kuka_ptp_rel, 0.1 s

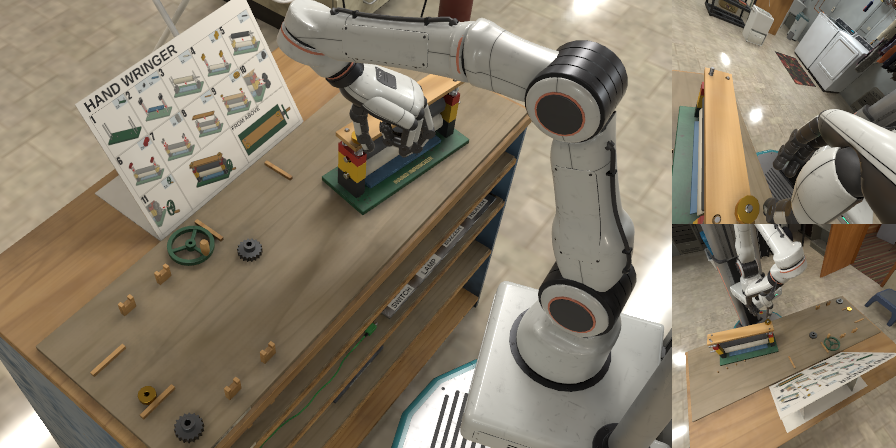R joints 15 11 96 -68 130 99, 438 -198 193, 0 0 -100, -94 -35 0, 41, tips 21 33 177, 33 95 178, 9 96 178, -14 57 94, -30 55 85. Torso joints 410. Camera 212 754 1172, 20 -59 -78, -94 -33 1

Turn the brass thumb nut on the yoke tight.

PTP_REL {A1 -0.02, A2 -0.35, A3 -0.42, A4 -0.89, A5 1.25, A6 -1.09}
GRIP(36.0)
